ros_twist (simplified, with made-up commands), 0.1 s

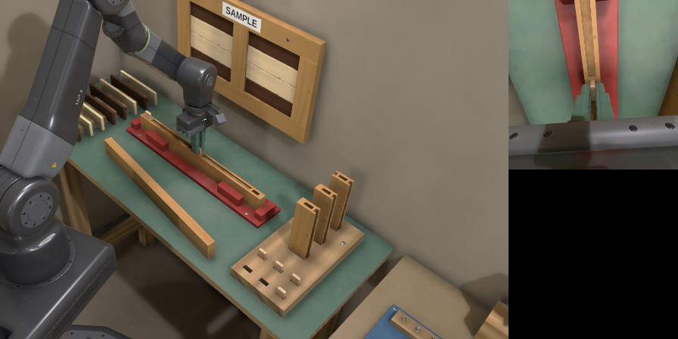R 545 -133 79, 0 0 -100, -95 32 0, 7. Base. Camera -413 -644 973, 70 25 -66, 40 -91 8

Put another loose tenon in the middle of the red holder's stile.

twist: {linear: {x: 0.000, y: 0.000, z: 0.000}, angular: {x: 0.00, y: 0.00, z: 0.00}}
gripper: {position: 0.030}
cmd_vel: {linear: {x: 0.000, y: 0.000}, angular: {z: 0.00}}
